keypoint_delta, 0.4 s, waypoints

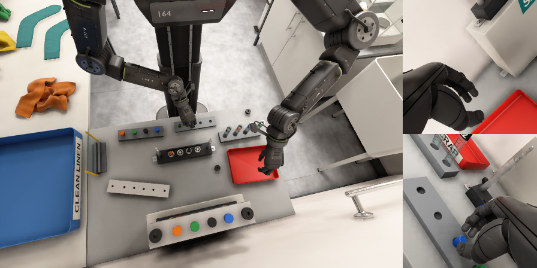R 5 789 368, 2 100 -3, 52 -4 -85, 15, tips 13 26 104, 20 54 105, 6 54 105, -8 34 55, -18 33 50. L 268 636 137, 0 100 0, -3 0 100, 20, tips 13 -23 104, 20 -56 106, 6 -56 105, -8 -34 55, -18 -33 50. Base. Camera 829, 7 93 36, 100 -8 0

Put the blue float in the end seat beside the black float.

R500511500498500504502499496t500498501i500500500m500501501r500500501l500500501 L500500499501500496501500505t500500500i500500500m500500500r500500500l500500499 B500500500
